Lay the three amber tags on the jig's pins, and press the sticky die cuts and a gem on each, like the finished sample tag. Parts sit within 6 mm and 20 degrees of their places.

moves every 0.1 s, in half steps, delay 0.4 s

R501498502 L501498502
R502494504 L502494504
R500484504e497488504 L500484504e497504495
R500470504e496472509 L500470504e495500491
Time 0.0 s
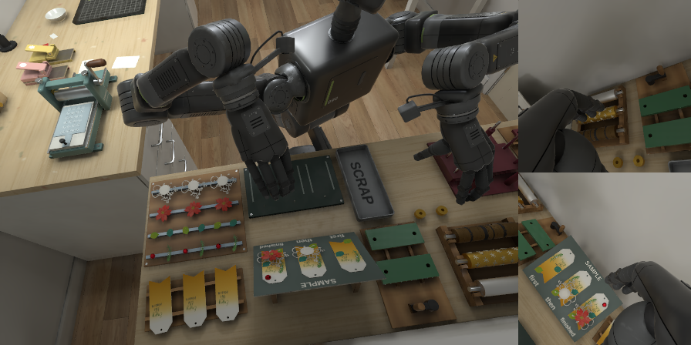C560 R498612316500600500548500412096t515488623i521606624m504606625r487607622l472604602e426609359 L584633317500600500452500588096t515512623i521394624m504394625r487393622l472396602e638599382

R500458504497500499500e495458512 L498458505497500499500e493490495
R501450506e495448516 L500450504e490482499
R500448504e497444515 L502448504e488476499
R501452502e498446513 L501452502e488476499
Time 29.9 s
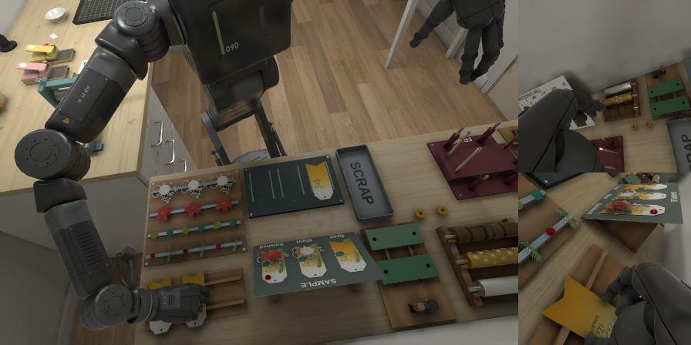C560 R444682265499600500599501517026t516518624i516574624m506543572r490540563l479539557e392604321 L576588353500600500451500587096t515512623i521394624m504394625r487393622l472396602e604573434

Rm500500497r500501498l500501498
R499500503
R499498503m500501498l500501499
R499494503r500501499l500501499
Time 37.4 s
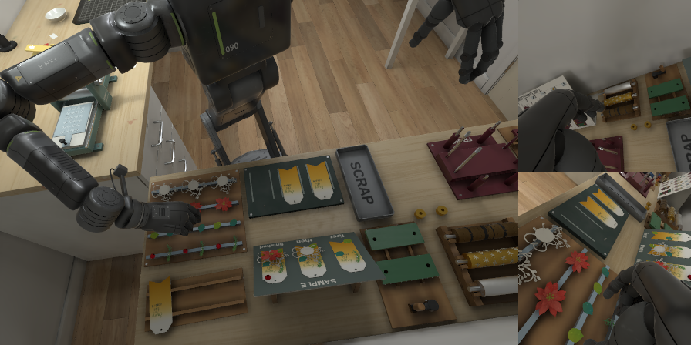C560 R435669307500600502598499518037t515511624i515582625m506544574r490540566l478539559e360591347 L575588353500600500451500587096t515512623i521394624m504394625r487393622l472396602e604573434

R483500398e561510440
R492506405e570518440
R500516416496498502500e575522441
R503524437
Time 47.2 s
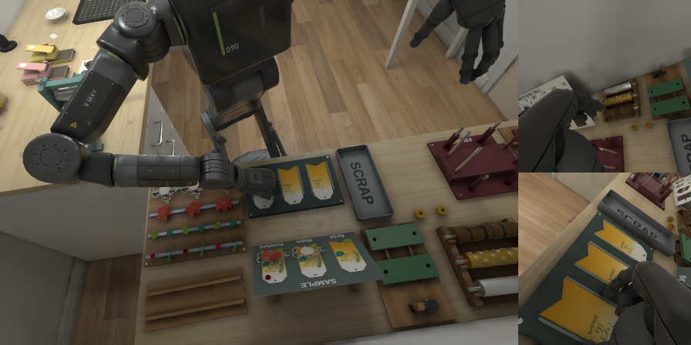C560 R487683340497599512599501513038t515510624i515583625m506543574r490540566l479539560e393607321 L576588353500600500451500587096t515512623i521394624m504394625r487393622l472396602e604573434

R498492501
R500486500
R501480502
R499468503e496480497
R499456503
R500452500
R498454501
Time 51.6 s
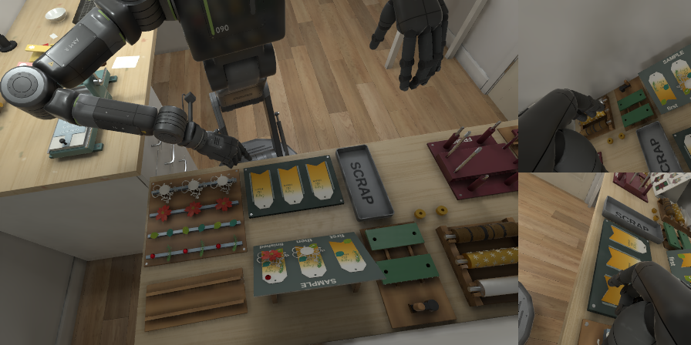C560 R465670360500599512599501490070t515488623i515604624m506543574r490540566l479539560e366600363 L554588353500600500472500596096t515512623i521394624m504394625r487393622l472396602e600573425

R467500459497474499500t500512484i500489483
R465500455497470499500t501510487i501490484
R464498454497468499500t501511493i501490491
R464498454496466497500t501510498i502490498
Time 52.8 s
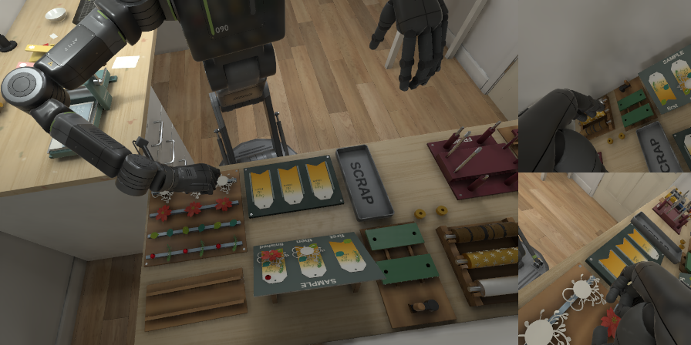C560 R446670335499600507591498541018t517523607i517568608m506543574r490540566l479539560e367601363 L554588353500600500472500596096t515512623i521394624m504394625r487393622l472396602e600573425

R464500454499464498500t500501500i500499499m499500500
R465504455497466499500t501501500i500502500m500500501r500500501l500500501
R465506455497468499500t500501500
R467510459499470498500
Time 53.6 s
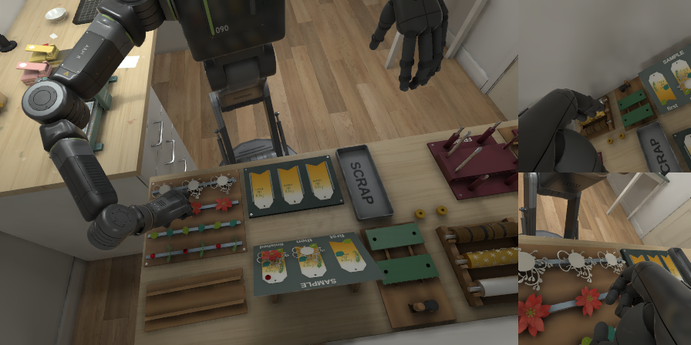C560 R430671315501600504557496582013t517527606i518566607m506543574r490540566l479539560e382604353 L554588353500600500472500596096t515512623i521394624m504394625r487393622l472396602e600573425

R492524489498494501500
R495520496
R496516500
R498510501
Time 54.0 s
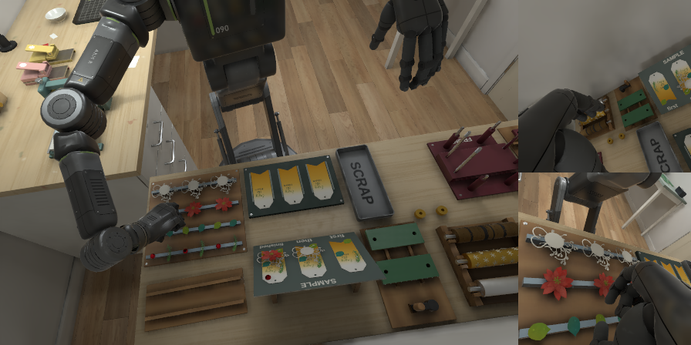C560 R425675308502600505543495590012t517528606i518567607m506543574r490540566l479539560e392606350 L554588353500600500472500596096t515512623i521394624m504394625r487393622l472396602e600573425

hold
hold
hold
R491512509e494500501
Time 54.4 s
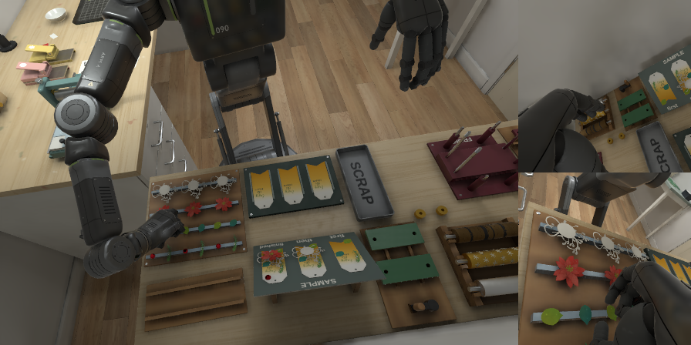C560 R424680306502600504541495591012t517528606i518567607m506543574r490540566l479539560e396609349 L554588353500600500472500596096t515512623i521394624m504394625r487393622l472396602e600573425

R484526513
R488526511500502500500
R497516506
R499510503
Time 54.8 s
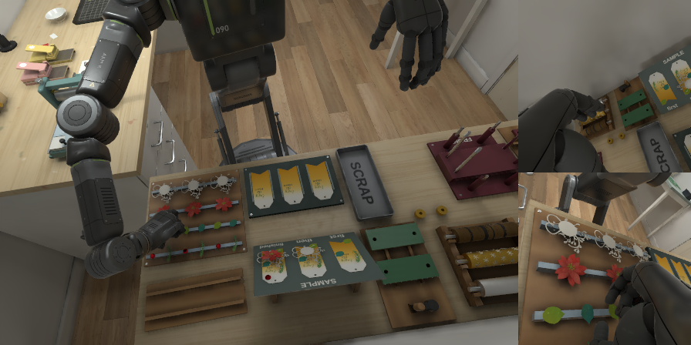C560 R424681306502600504541496591012t517528606i518567607m506543574r490540566l479539560e397610349 L554588353500600500472500596096t515512623i521394624m504394625r487393622l472396602e600573425

R501506502
hold
hold
Rt500502500i500498500
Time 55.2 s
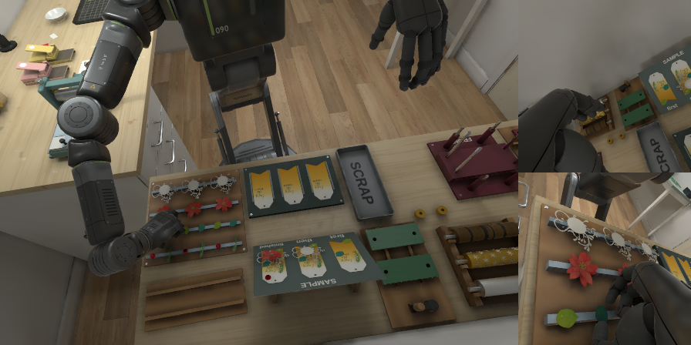C560 R421686308502600504542495591012t517528606i518567607m506543574r490540566l479539560e396611349 L554588353500600500472500596096t515512623i521394624m504394625r487393622l472396602e600573425

Rt500505500i500495500
hold
Rt500501500i500499500r500500499l500500499
Rt500500499i500500499m500500497r500500497l500500498
Rt500501499i500499499l500500497
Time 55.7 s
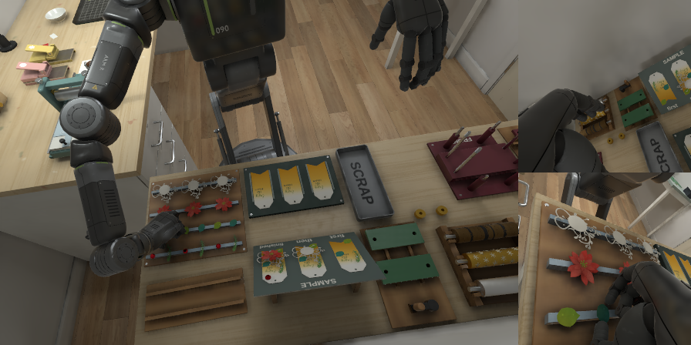C560 R422687308502600504542495591012t517528606i518566607m506543574r490540566l479539560e397612349 L554588353500600500472500596096t515512623i521394624m504394625r487393622l472396602e600573425

Rm500500497r500500497
Rm500500497r500501498l501500498
Rt500502500i500499500r500501498
hold
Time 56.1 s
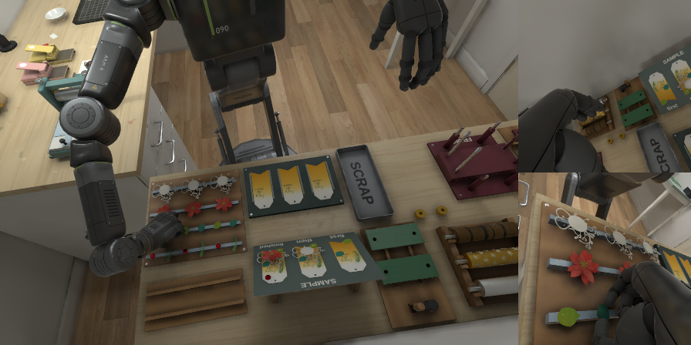C560 R421687308502600504542495591007t517531606i518563607m506543573r490540565l478539559e397612349 L554588353500600500472500596096t515512623i521394624m504394625r487393622l472396602e600573425

hold
Ri500498500l500501499
hold
hold
R499498503
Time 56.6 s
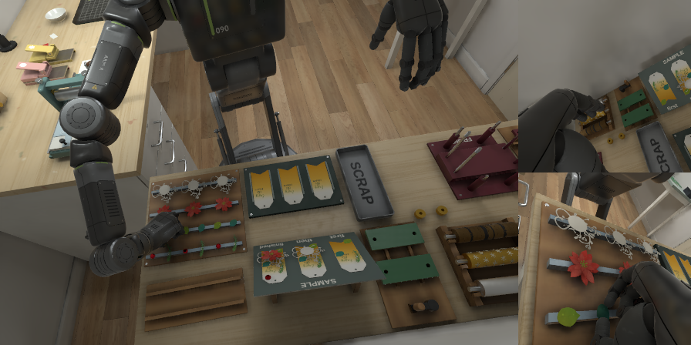C560 R421687308502600504542495591006t517532606i518562607m506543569r490541561l479540556e397612349 L554588353500600500472500596096t515512623i521394624m504394625r487393622l472396602e600573425

R499496503
Rt500502500
R501492502
R506476503i500498499
R515460508500504500500
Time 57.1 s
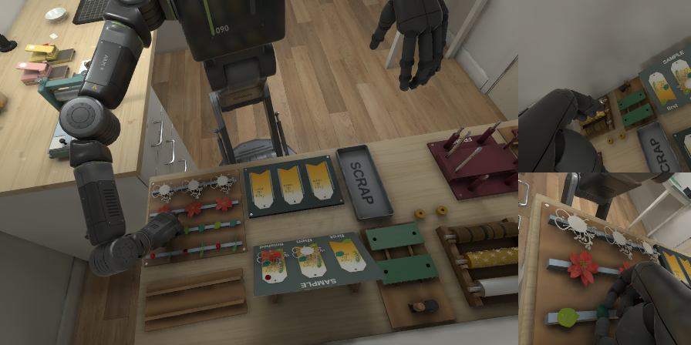C560 R421687308502600504542495591005t517532606i518562608m506543569r490541561l479541555e396612349 L554588353500600500472500596096t515512623i521394624m504394625r487393622l472396602e600573425

R542456518498510501500
R567460528498514501500e473478505
R589470534500518500500e488486502
R600484537500522500500e499494498
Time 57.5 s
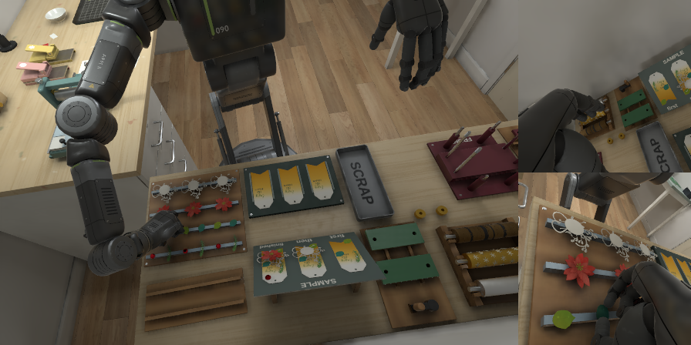C560 R422684308502600504542496591005t517533606i518561608m506543569r490541561l479541555e395611350 L554588353500600500472500596096t515512623i521394624m504394625r487393622l472396602e600573425

R606494541499524498500e504502498
R603496540499524498500e508504498
R603496540500526500500e514506497
R603498540498528501500e520506494
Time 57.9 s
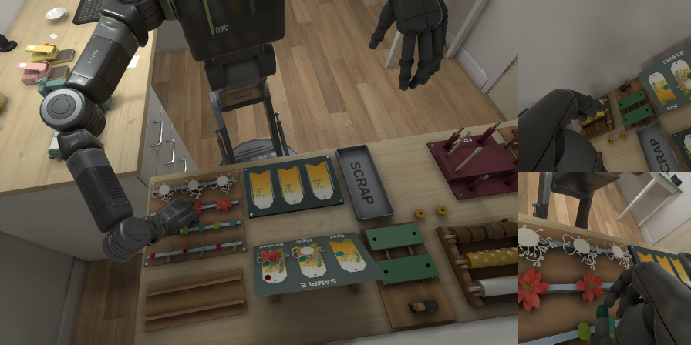C560 R437677314501600503552497585005t517533606i518561608m506543569r490541561l479541555e390606350 L554588353500600500472500596096t515512623i521394624m504394625r487393622l472396602e600573425

R604498542497528499500e523502492
R603498540499528498500
R605498539500528500500
R603498540500528500500
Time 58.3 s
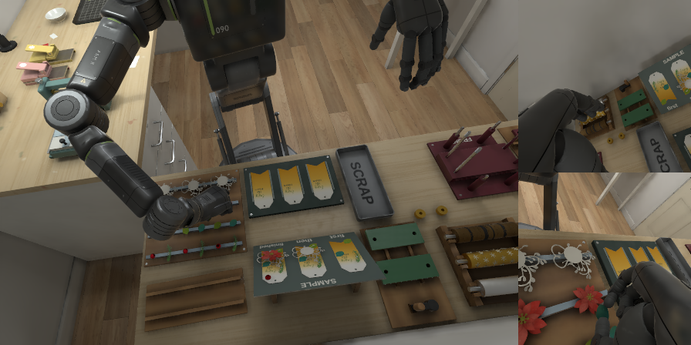C560 R460677322501600502567498574005t517533606i518561608m506543569r490541561l479541555e392607350 L554588353500600500472500596096t515512623i521394624m504394625r487393622l472396602e600573425

R601498541498528501500e548496488
R603498540498528501500e555492488
R602496538497526499500e562492489
R601498541499526498500e568492491
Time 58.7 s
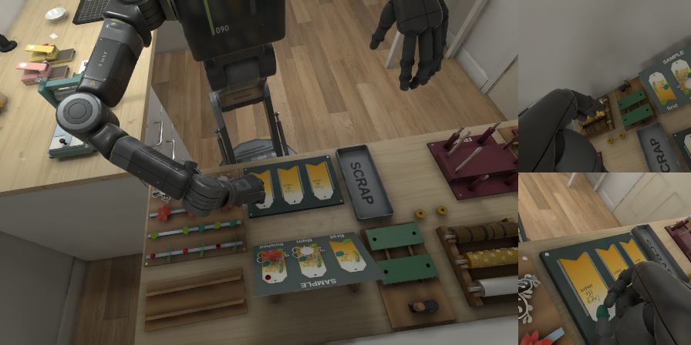C560 R482677329501600501580499559005t517533606i518561608m506543569r490541561l479541555e398608348 L554588353500600500472500596096t515512623i521394624m504394625r487393622l472396602e600573425

R601498539500524500500e576490493
R595500537500520500500e580492498
R581508532498518501500
R566518526499514498500
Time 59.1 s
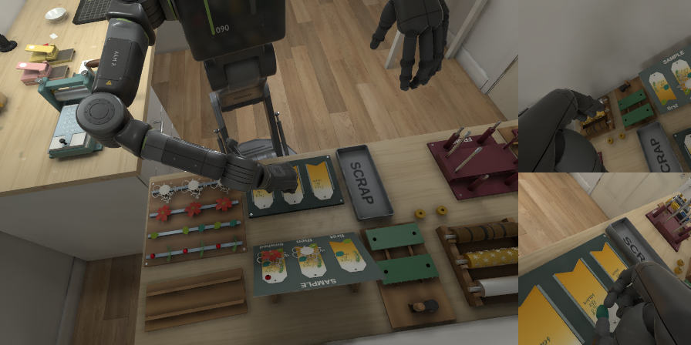C560 R504677338500600500591500543005t517533606i518561607m506543569r490541561l479541555e410607345 L554588353500600500472500596096t515512623i521394624m504394625r487393622l472396602e600573425

R542526518499508498500
R519528510500504500500
R505518504
hold
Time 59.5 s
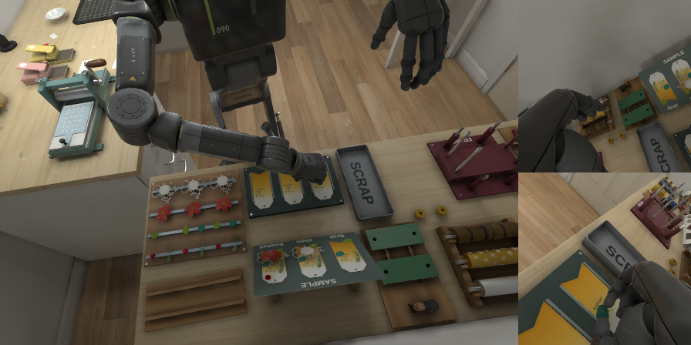C560 R523678345499600500596501529005t517533606i518561607m506543569r490541561l479541555e426605345 L554588353500600500472500596096t515512623i521394624m504394625r487393622l472396602e600573425

R498498501
hold
R498498501
R497506499499508498500
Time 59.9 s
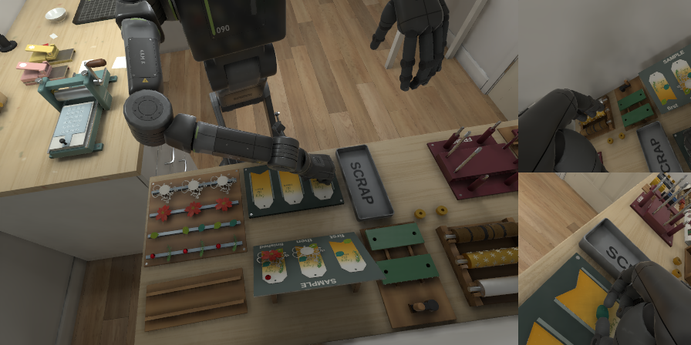C560 R528683347499600500596500526005t517533606i518561607m506543569r490541561l479541555e433608346 L554588353500600500472500596096t515512623i521394624m504394625r487393622l472396602e600573425

R496514497499514498500
R496516497499510498500
R497512499
R496508502
R496506502
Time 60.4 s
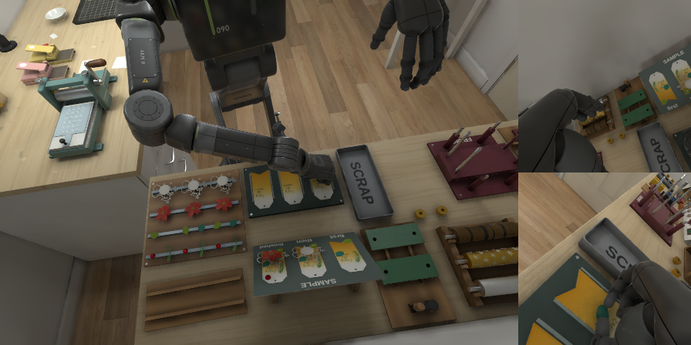C560 R528684346500600500597500524005t517533606i518561607m506543569r490541561l479541555e433609346 L554588353500600500472500596096t515512623i521394624m504394625r487393622l472396602e600573425

Rt500500499i500500499m500500501r500500501l500499501
Rt500496500i499504500m500500502r500500502l500500502
Rt500493500i499507500r499501503l500500503
Rt500493501m500500502r500500502
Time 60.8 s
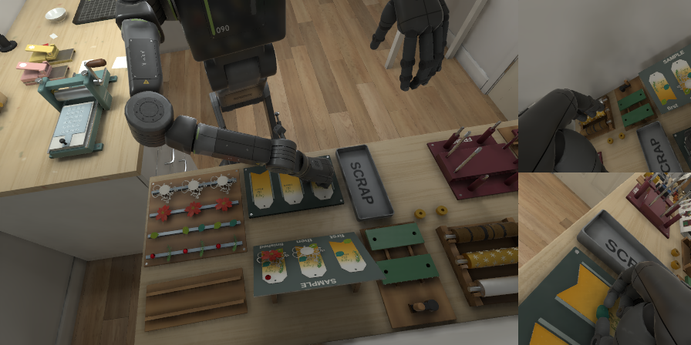C560 R528687346500600500598500520005t517533606i518561607m506543569r490541561l479541555e433610347 L554588353500600500472500596096t515512623i521394624m504394625r487393622l472396602e600573425

Rt500495500m500500504r500500502l500500502
Rt500497500
Rt500498500r500499501l500499501
Rr500499501
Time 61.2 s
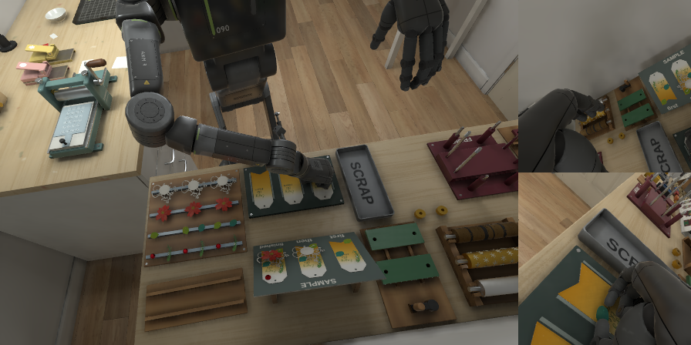C560 R528688346500600500598500520010t517529606i518565607m506543570r490541563l478540557e433610347 L554588353500600500472500596096t515512623i521394624m504394625r487393622l472396602e600573425

hold
hold
Rt500501500
hold
